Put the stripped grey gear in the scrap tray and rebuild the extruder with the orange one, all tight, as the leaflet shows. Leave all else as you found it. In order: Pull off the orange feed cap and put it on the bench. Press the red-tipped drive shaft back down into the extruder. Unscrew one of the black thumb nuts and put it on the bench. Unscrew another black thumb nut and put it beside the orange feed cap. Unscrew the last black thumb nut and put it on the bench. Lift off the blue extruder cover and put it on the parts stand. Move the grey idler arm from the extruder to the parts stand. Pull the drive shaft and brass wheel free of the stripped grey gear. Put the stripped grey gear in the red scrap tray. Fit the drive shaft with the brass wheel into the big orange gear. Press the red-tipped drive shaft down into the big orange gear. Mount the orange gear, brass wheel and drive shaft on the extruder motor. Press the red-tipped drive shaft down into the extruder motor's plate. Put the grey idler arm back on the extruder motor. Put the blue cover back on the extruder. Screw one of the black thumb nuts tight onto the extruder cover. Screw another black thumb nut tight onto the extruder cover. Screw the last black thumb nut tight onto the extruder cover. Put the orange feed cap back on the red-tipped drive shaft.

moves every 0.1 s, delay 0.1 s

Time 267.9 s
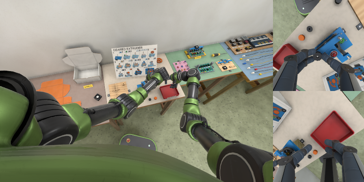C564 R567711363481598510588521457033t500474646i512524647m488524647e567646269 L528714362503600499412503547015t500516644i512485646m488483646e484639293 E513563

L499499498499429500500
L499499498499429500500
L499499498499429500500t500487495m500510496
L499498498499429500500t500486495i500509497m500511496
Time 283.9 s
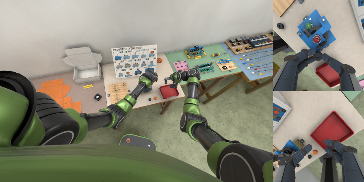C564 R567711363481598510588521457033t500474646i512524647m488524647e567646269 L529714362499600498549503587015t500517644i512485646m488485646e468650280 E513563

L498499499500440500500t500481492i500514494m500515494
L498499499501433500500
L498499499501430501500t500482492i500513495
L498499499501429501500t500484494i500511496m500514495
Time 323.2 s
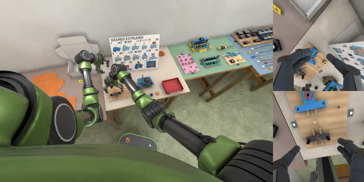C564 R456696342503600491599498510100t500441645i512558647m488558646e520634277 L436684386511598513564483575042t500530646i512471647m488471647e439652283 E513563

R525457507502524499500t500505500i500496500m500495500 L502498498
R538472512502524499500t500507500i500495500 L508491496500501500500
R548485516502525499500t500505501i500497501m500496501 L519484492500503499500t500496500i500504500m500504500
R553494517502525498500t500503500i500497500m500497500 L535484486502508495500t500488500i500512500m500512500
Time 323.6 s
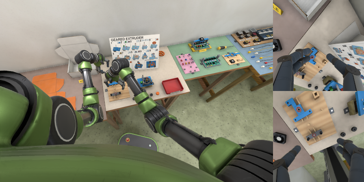C564 R462681345502600492598497483093t500445645i512556646m488555646e525639274 L437684386512598513564482575042t500530646i512471647m488471647e440652283 E513563

R555498518502525498500t500505500i500495500m500495500 L548489481503513492500t500488500m500512500
R555499518502524499500t500504500i500496500 L557495477504517489500t500497500i500501500m500501500
R554500518502524499500t500504500i500495500m500495500 L561498476504519488500t500495499i500504499m500504499
R554500519502524499500i500498500m500498500 L562499476505520488500t500497500i500504500m500504500
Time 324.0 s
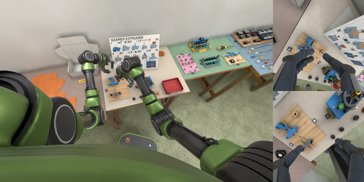C564 R479680351501600494589496455084t500450646i512551647m488550647e532643271 L450680381520597514571476566022t500520646i512481647m488481647e442653279 E513563

R554500519502525499500t500506500i500495500m500495500 L562499476506520487500t500496499i500503499m500504499
R555499519502525499500t500501500i500499500m500499500 L562500475507519487500t500494498i500504499m500505499
R555499518502525499500t500499500i500499500 L562501475508519487500t500499500i500502500m500502500
R555500518502524499500 L559506476508518488500t500498500m500501500
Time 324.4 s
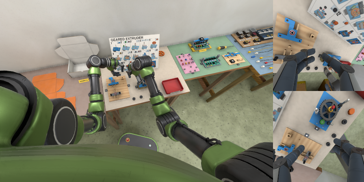C564 R499680358500600496571497430076t500454646i512547647m488546647e540646269 L473680372538591513580460544014t500515644i512484646m488484646e445655271 E513563

R553502517502524499500 L554512479509517488500t500496499i500503499m500503499
R545509515502522499500 L539523484508515489500t500501501i500501501m500500501
R535515511502519499500 L523529490507512491500m500500501
R521514506502513499500 L509523495505507494500i500499501
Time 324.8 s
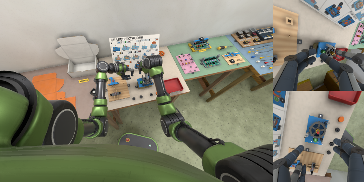C564 R514681363500600497552498415078t500452646i512547647m488547647e544647269 L489683366551585513581448526010t500513644i512486646m488486646e446656268 E513563

R509508502501507500500 L503513498
hold
hold
hold
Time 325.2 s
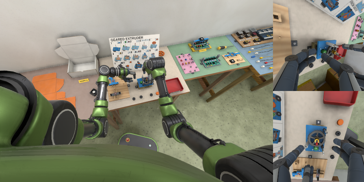C564 R519684365500600498542499409078t500452646i512547647m488547647e545647267 L491689365556582513580442519014t500516646i512485647m488485647e447656267 E513563

hold
hold
R501508500503500500500 L505508501
R500516501506500501500 L510516503
R500524501508500502500 L514524504
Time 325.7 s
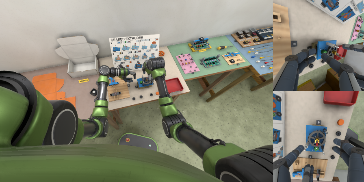C564 R519686365500600500542500409078t500452646i512547647m488547647e545648267 L492691365556582514580443519014t500516646i512485647m488485647e447656268 E513563

R500526501509500503500 L516526505
R500524500508500502500 L514523504
R500522500 L512519503
R500518500 L510515502
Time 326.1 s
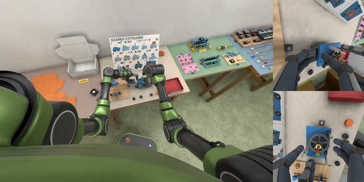C564 R519695366498600509542509410078t500452646i512547647m488547647e546650261 L497700367556582513580443519014t500516646i512485647m488485647e447655270 E513563

R500515499t500504500i500496500m500496500 L508513501
R500510498501500500500t500512500i500488500m500488500 L505510500
L503507499
Rt500503500i500498500m500498500
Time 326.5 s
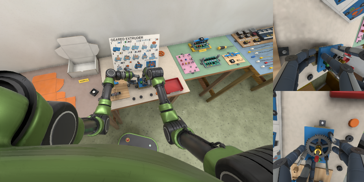C564 R519699366498599510542510410065t500458646i512541647m488540647e547651260 L499703368556582514579442519014t500516646i512485647m488485647e448655271 E513563

Rt500506499i500496499m500496499
Rt500513498i500491499m500492499
R501500500t500516498i500489499m500489499
Rt500517497i500486498m500487498
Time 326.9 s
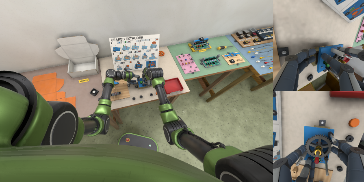C564 R519699366498599511542511410064t500459645i512541646m488539646e547651260 L499703368556582514579442519014t500517646i512485647m488485647e448655272 E513563

hold
R500499499497500500500i500485498
R500499500495500500500
R500498500493500499500 Lt500499500
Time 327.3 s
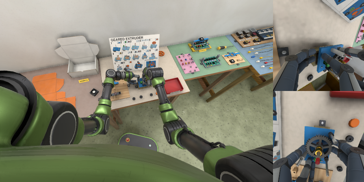C564 R519699367498600508542508410062t500460645i512540646m488539646e546650262 L499703368556581514579442519015t500517646i512485647m488485647e448655272 E513563

R500498500493500499500
R500498500495500499500
hold
hold
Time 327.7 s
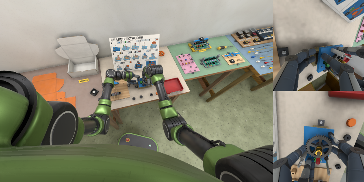C564 R519699367499600502542502409062t500460645i512540646m488539646e546649265 L499703368556581514579442519014t500517646i512485647m488485647e448655272 E513563

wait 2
R501497499
R501495499 Lt500498500
R501494499
R501493499
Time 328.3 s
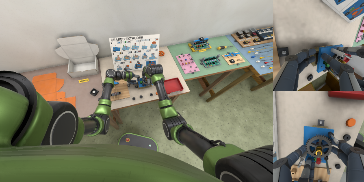C564 R519699367499600502542502409062t500460645i512540646m488539646e546649265 L499703368556581514579442519014t500517646i512485647m488485647e448655272 E513563

hold
hold
hold
hold
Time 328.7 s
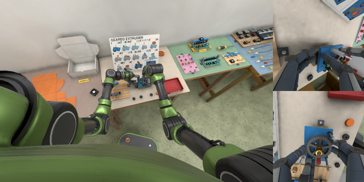C564 R519697367499600502542502409062t500460645i512540646m488539646e546649265 L499703368556581514579442519014t500516646i512485647m488485647e448655272 E513563

hold
R500501499 Lt500498499
R500502499
hold
Rt500512498i500489499m500490499
Rt500504500i500496500m500497500 Lt500498500
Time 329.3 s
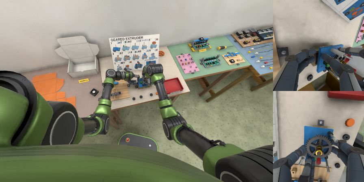C564 R519698367499600502542502409063t500460645i512541646m488539646e546649265 L499703368556581514579442519014t500516645i512485647m488485647e448655272 E513563

Rt500499500i500501500m500501500
Rt500498500i500502500m500502500
Rt500497500i500503500m500503500
Rt500496500i500504500m500504500
Rt500495500i500505500m500505500
